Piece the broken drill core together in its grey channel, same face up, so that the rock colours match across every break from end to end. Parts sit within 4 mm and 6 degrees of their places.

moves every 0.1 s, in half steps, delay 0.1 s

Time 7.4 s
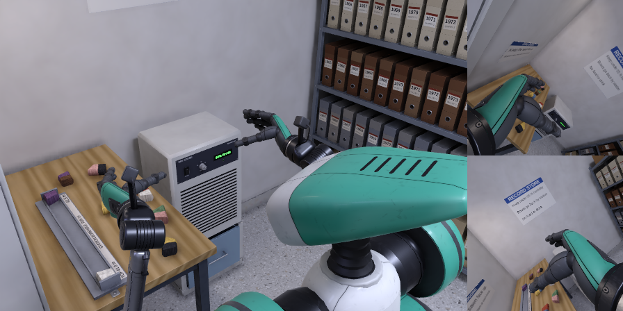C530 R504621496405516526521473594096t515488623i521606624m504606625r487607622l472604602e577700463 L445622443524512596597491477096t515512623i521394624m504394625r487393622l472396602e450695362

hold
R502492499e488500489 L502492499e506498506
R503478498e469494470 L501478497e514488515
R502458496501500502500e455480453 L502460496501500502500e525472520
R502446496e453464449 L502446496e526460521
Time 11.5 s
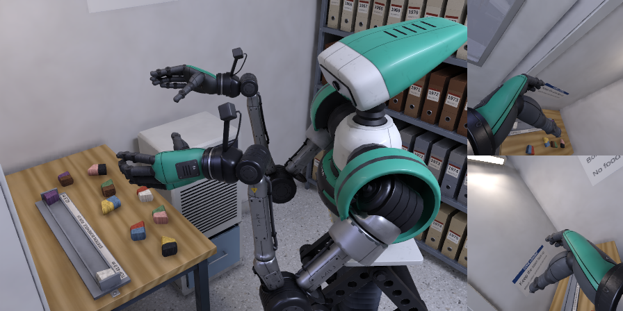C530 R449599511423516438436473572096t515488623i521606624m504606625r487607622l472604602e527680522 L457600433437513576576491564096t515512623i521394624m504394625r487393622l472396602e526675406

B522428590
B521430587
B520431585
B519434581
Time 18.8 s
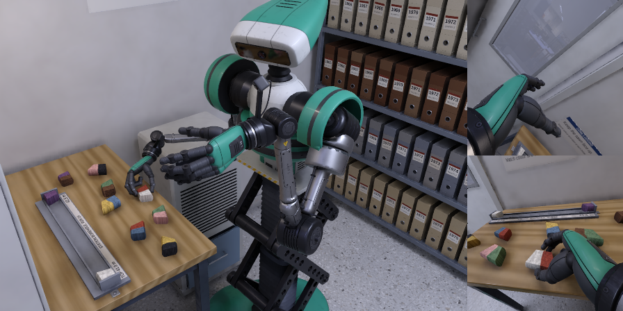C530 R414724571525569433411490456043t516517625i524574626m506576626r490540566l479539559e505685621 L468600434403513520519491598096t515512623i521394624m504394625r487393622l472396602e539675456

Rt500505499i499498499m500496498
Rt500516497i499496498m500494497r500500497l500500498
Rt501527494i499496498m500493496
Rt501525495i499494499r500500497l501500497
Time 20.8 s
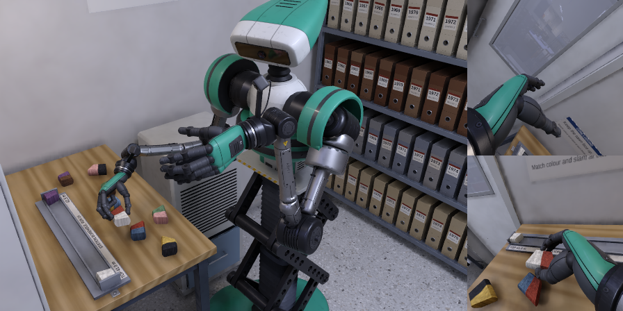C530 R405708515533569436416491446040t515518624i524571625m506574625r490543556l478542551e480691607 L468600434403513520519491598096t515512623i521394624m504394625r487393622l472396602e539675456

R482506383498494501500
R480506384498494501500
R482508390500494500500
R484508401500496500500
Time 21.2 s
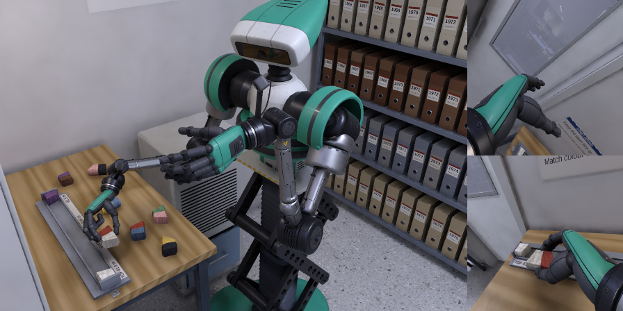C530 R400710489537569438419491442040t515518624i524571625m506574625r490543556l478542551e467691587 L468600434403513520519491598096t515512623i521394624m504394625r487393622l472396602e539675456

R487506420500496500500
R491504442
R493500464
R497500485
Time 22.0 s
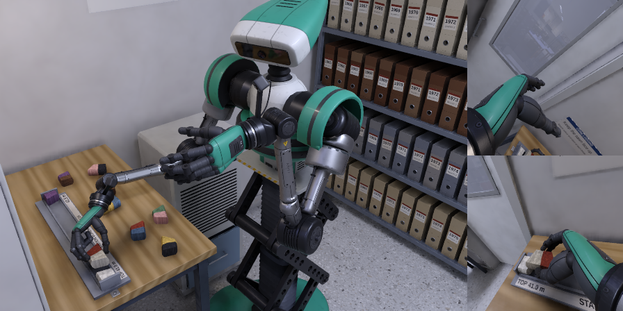C530 R398711476538569438420491441040t516518624i523572625m506574625r490543556l478542551e462688577 L468600434403513520519491598096t515512623i521394624m504394625r487393622l472396602e539675456

R505518497494496499500e499500506
R506530498e492498510
R503532498497498499500e494498509
R503530498
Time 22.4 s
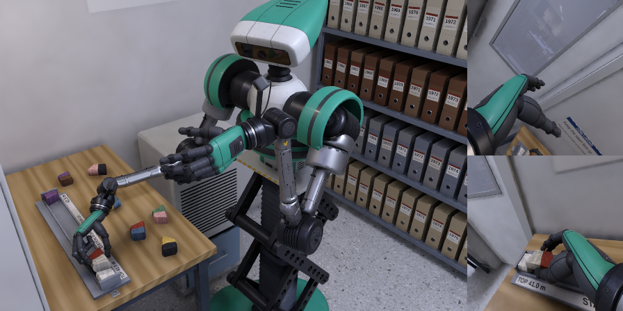C530 R399715476539567437421490439040t516518624i523572625m506574625r490543556l478542551e461688577 L468600434403513520519491598096t515512623i521394624m504394625r487393622l472396602e539675456

R502524496
R504516495
R503510498
R502504499
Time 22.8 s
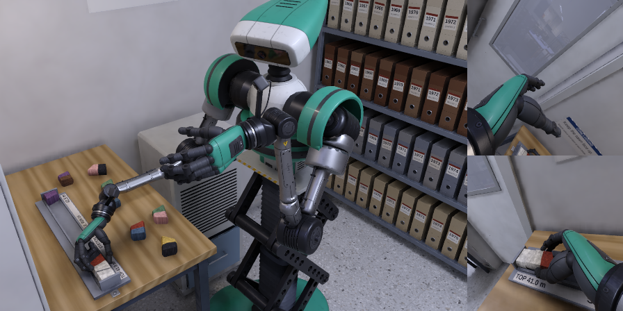C530 R400720475539567437421489439040t516518624i523572625m506574625r490543556l478542551e462688577 L468600434403513520519491598096t515512623i521394624m504394625r487393622l472396602e539675456

R500504500
hold
hold
hold
Rt501518496i500493498m500490497
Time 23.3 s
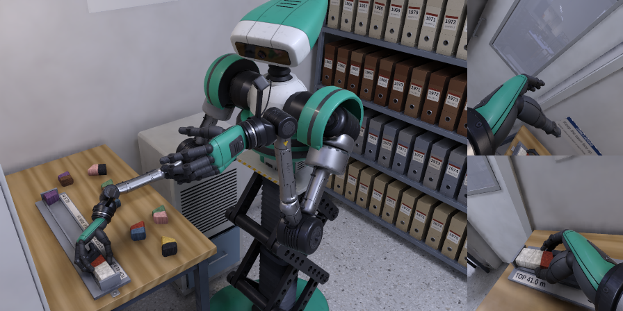C530 R400721475539567437421489439041t516518624i524572625m506574625r490543556l478542551e462688577 L468600434403513520519491598096t515512623i521394624m504394625r487393622l472396602e539675456

Rt500506499i500498499m500497499
Rt500499500i500501500m500501500
Rt500499500i499501500m500501500
Rt500499500i500502500m500502500
Rt500498500i500502500m500502500
Ri500502500m500502500
Rm500501500
Rt500501500i500502500r500498502l500499502
Rt499502500r500498506l500499503
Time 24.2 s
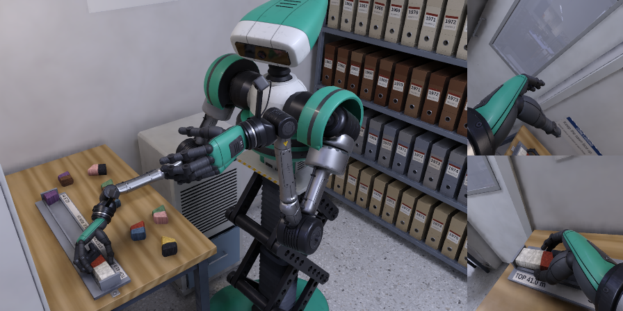C530 R400721475539567437421489439048t516514624i523576625m506578626r490542556l478541552e462688577 L468600434403513520519491598096t515512623i521394624m504394625r487393622l472396602e539675456

Rr500500505
Rr500500503l501497503
R501492502t499495500i500507500m500506500r500500502l501498503
R501480502t499488500i500512501m500511500l501499503
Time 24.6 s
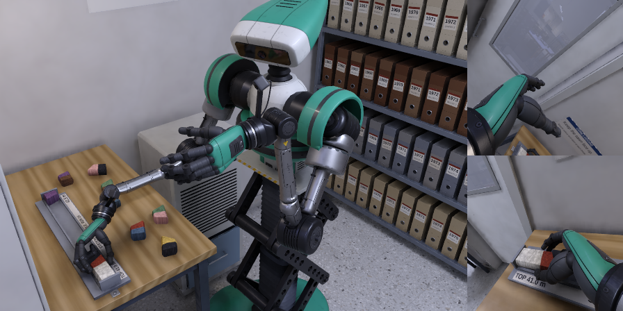C530 R400721475539567437421489439049t515515625i523578625m506579626r490541562l479538556e462688577 L468600434403513520519491598096t515512623i521394624m504394625r487393622l472396602e539675456

R501460502502498499500t500489500r500500502
R502438503503494501500t500494500i500505500r500500502l500500502
R503434508506486506500
R505448516511476510500t500501500r500500502
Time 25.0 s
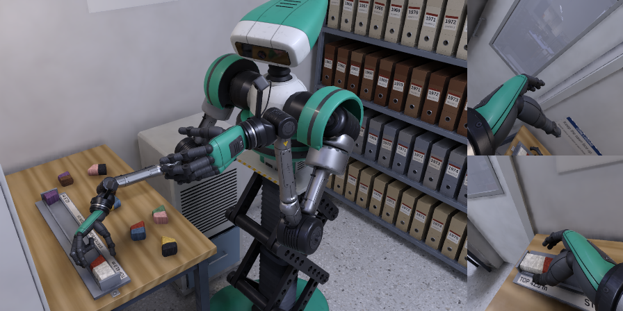C530 R400710476541569440424489436069t515504625i524588626m506589626r490541564l479538558e459687579 L468600434403513520519491598096t515512623i521394624m504394625r487393622l472396602e539675456

R506468520513468513500l500501501
R506480520513464516500r500499501
R508488519513464516500
R508494519511464517500
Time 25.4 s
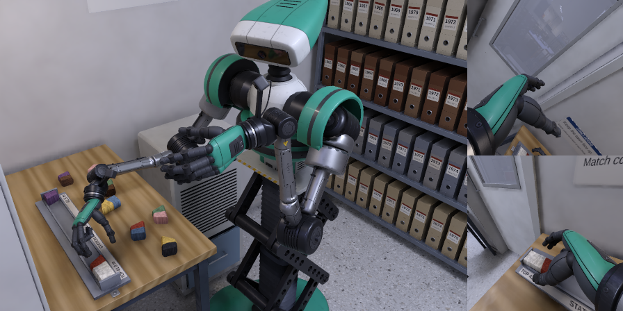C530 R401706480546578457442489420068t515505625i524588625m506589626r491540566l479539559e452682580 L468600434403513520519491598096t515512623i521394624m504394625r487393622l472396602e539675456

R509496521511464517500
R509498521509466518500
R509498521506466517500
R509500521506464517500
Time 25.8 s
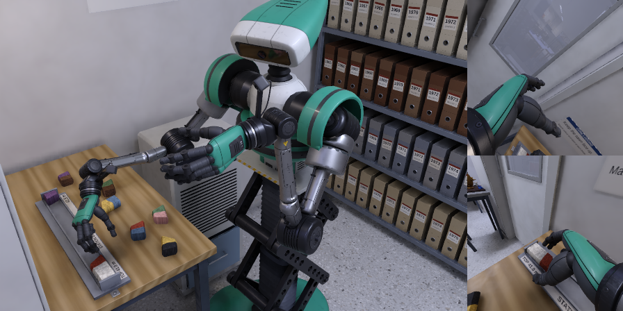C530 R403706485544585473464489407068t515505625i524588625m506589626r491540566l479539559e447679580 L468600434403513520519491598096t515512623i521394624m504394625r487393622l472396602e539675456

R509500521506464520500
R511500521504466521500
R511500521501466521500
R511500521500466519500
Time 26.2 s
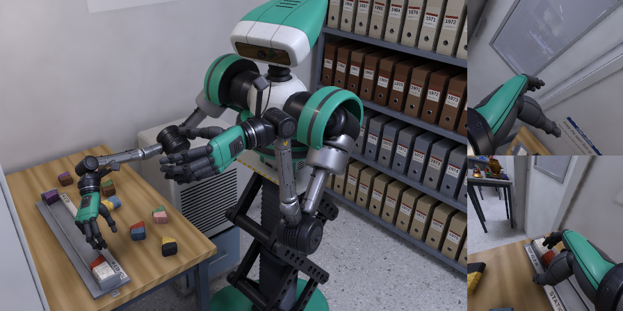C530 R405706489537592485489488401068t515505625i524588625m506589626r491540566l479539559e444676580 L468600434403513520519491598096t515512623i521394624m504394625r487393622l472396602e539675456

R511502521500464519500
R510502522500464519500
R510502522499466520500
R511504524496466519500
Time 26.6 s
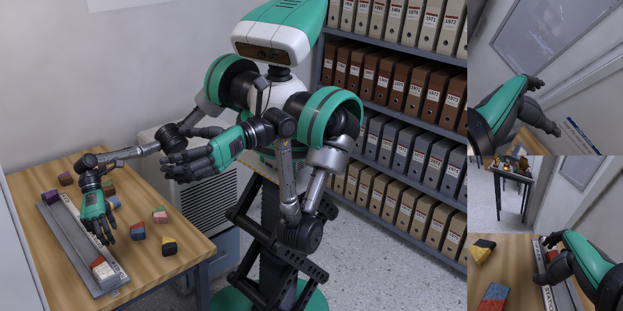C530 R406707494526596493514489402068t515505625i524588625m506589626r491540566l479539559e443675582 L468600434403513520519491598096t515512623i521394624m504394625r487393622l472396602e539675456

R511504524494466520500
R511504524494466520500
R511504524493466519500
R512506526492464517500
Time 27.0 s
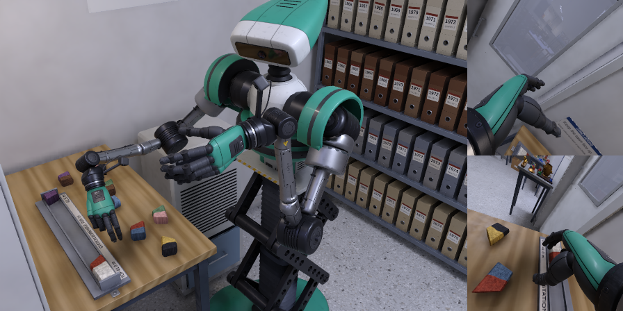C530 R408708499514599493539488409068t515505625i524588625m506589626r491540566l479539559e443675585 L468600434403513520519491598096t515512623i521394624m504394625r487393622l472396602e539675456

R511504524490464518500
R512506526489466516500
R512506526488466515500
R508506528488466515500
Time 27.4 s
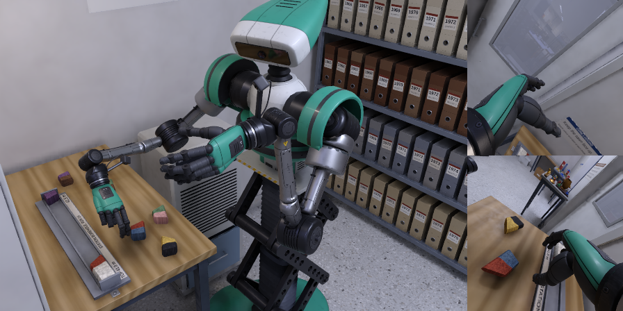C530 R410709504504599489561488421068t515505625i524588625m506589626r491540566l479539559e443675589 L468600434403513520519491598096t515512623i521394624m504394625r487393622l472396602e539675456

R509504525485464514500
R509506525485466514500
R510508527484466513500
R508508528483466511500
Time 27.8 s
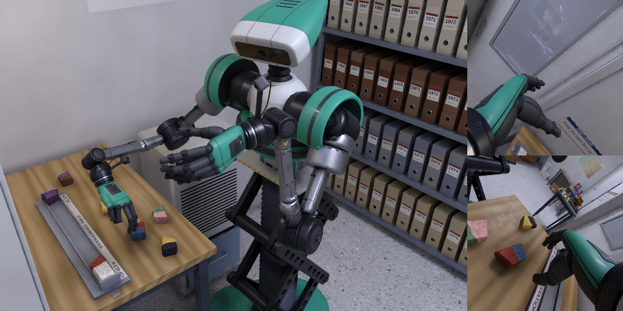C530 R412710508498598479579488440068t515505625i524588625m506589626r491540566l479539559e444675593 L468600434403513520519491598096t515512623i521394624m504394625r487393622l472396602e539675456

R508508528482466509500
R507508526482466509500
R507508526482466509500
R507508526481464508500
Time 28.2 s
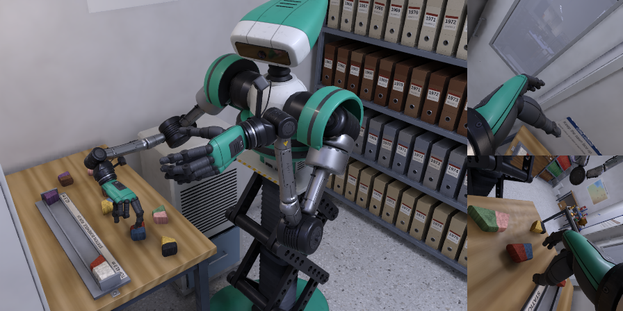C530 R413712513498594466591488461068t515505625i524588625m506589626r491540566l479539559e445675597 L468600434403513520519491598096t515512623i521394624m504394625r487393622l472396602e539675456

R506508527480464506500
R506510527481466503500
R506510527481466503500
R505510526481466503500
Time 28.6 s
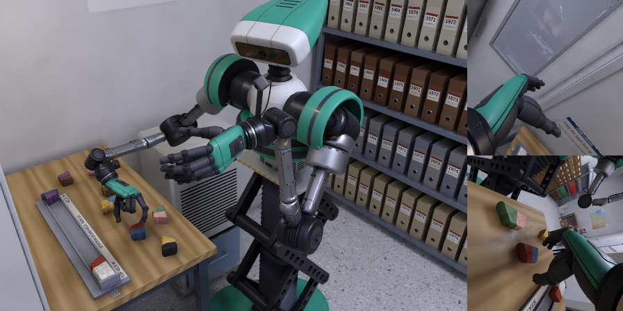C530 R415714518504588453598488486068t515505625i524588625m506589626r491540566l479539559e445675599 L468600434403513520519491598096t515512623i521394624m504394625r487393622l472396602e539675456

R505508526479466501500
R506508524478466500500e491490504
R506508524480466499500e484484505
R504508521483470496500e483482504
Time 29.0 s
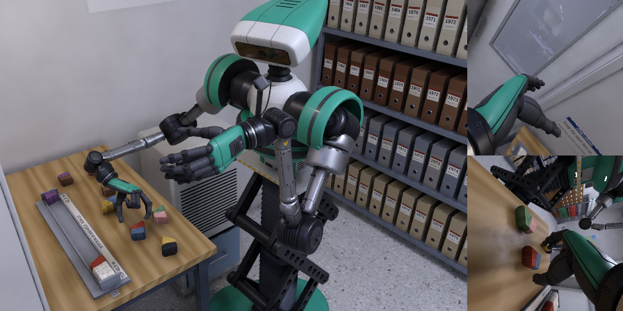C530 R416715523516581443599488511068t515505625i524588625m506589626r491540566l479539559e444673600 L468600434403513520519491598096t515512623i521394624m504394625r487393622l472396602e539675456

R504508517486476497500e486486500
R502504511489482498500e488488500
R503502508e493490500
R500500504499496498500e497496499
